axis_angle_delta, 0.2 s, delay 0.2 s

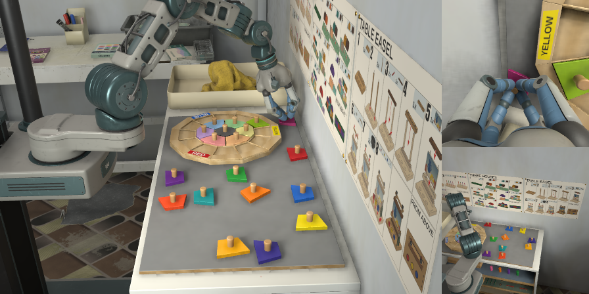R 657 263 39, 34 1 -94, -69 68 -24, 10, tips 0 -15 157, 14 0 157, 0 15 157, -15 0 158. Base. Camera 490 -1137 655, -2 89 -46, 100 1 -3

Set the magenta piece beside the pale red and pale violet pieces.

position: -0.6 -0.4 3.0; rotation: 0.00 -0.01 -1.00 3.3; gripper: 0.0; thumb: 0.0 1.0 -0.5; index: -1.4 0.0 -0.8; middle: 0.0 -1.3 -0.7; ring: 1.6 0.0 -0.8
base: 0.0 0.0 0.0
